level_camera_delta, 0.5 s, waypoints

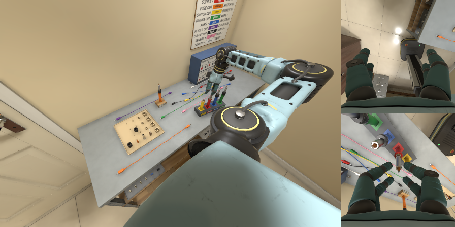R 244 447 565, -8 100 2, -29 0 -96, 22, tips 19 -19 131, 19 19 131, -19 18 131, -19 -18 131. L -433 291 -79, 0 100 0, 62 0 78, 112, tips 19 66 131, 19 -66 131, -19 -66 131, -19 66 131. Base. Head -52 50. Camera 619, 0 76 65, 100 0 0

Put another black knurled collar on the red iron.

R471460483501498501512t500494500i500506500m500507501r500493501 L500500500 B500500500 E501500
